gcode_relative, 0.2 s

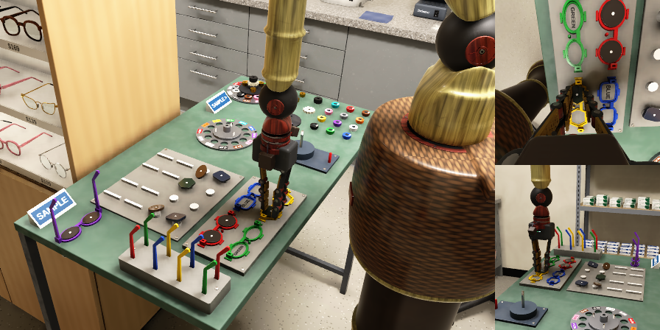R 382 -6 28, -1 0 -100, 90 -43 -1, 22. Base. Camera 378 920 754, 6 -83 -55, -100 -9 3

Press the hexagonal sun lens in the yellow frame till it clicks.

G91 G1 X-0.3 Y0.0 Z0.7 A0.0 B0.0 C0.0 S22.2
